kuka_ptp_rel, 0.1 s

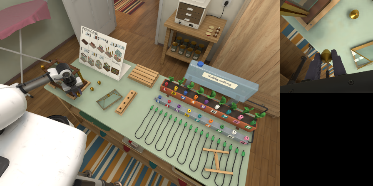R joints -95 97 81 133 -101 -92 93, 547 164 113, 0 0 -100, 76 -65 0, 24. Torso joints 608. Base. Camera 155 -369 916, 54 15 -83, 29 -96 1

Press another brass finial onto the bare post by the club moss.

PTP_REL {A1 0.38, A2 1.25, A3 -1.95, A4 -3.18, A5 -1.94, A6 -1.55, A7 1.08}
GRIP(0.0)
